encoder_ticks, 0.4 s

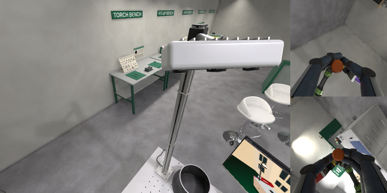R joints 16 8 65 -67 66 -80, 605 -140 1052, 37 86 -35, -66 -2 -75, 14, tips 0 -17 145, 12 15 146, -12 14 146. L joints 17 9 63 -66 67 -81, 605 146 1051, 38 -87 -33, 65 0 76, 4, tips 0 12 143, 12 0 143, -12 -19 144. Torso joints 836. Base. Camera -215 1059 1866, -77 -25 -59, -32 95 1
2231,2141,2791,1281,2800,1139,14,0,-17,145,12,15,146,-12,14,146,2240,2146,2770,1299,2813,1125,4,0,12,143,12,0,143,-12,-19,144,836,0,0,2048

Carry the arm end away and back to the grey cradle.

2232,2136,2800,1282,2799,1140,0,0,10,132,12,-18,126,-12,-7,136,2242,2141,2779,1301,2810,1127,0,0,-9,132,12,2,142,-12,17,124,836,-84,15,2024
